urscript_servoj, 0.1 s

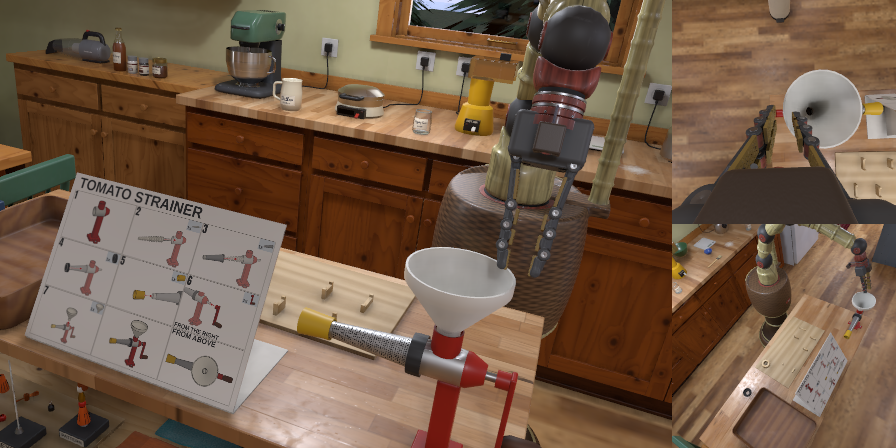R joints -5 18 25 69 -3 45 8, 791 59 332, 38 -1 -93, -1 -100 0, 26. Torso joints 250. Base. Camera 1520 72 641, -87 -31 -39, -37 92 9
servoj([-0.0904, 0.3134, 0.4336, 1.2093, -0.0553, 0.7917, 0.1315])
rq_move(205)
set_torso([0.250])
set_base([0.000, 0.000, 0.0000])

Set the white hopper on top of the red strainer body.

servoj([-0.0937, 0.2264, 0.4278, 1.2656, -0.0555, 0.8333, 0.1329])
rq_move(139)
